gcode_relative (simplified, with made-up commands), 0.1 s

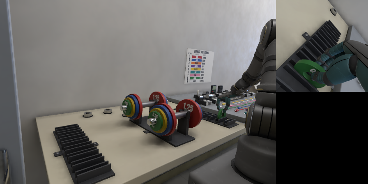R 340 -304 69, 0 0 -100, 100 1 0, 7, tips 12 29 105, 20 49 105, 5 49 106. Base. Camera -78 557 301, 80 -57 -18, -57 -82 4

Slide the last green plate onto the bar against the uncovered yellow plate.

G91 G1 X0.0 Y0.0 Z0.0 A0.0 B0.0 C0.0 S0.0
M100 (thumb) 0.5 4.1 -0.8
M100 (middle) 0.0 -2.0 -0.7
